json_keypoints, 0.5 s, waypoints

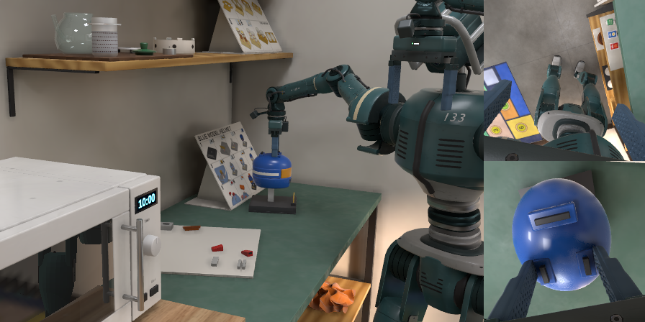R -72 -780 212, -1 1 -100, -69 -72 0, 61. L 333 117 508, 0 0 -100, 0 -100 0, 110. Base. Camera 1262 796 619, -59 -78 -21, -80 60 2
{"right": {"points": [-70.7, -780.7, 332.0, -43.4, -750.6, 212.0, -99.7, -809.1, 212.0]}, "left": {"points": [332.6, 117.3, 628.5, 332.6, 52.2, 508.5, 332.5, 182.2, 508.4]}, "base": [0.0, 0.0, 0.000]}

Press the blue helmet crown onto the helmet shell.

{"right": {"points": [-70.4, -780.2, 329.1, -46.9, -753.2, 209.1, -95.8, -805.9, 209.2]}, "left": {"points": [332.6, 117.8, 628.0, 332.7, 52.7, 508.1, 332.6, 182.7, 507.9]}}
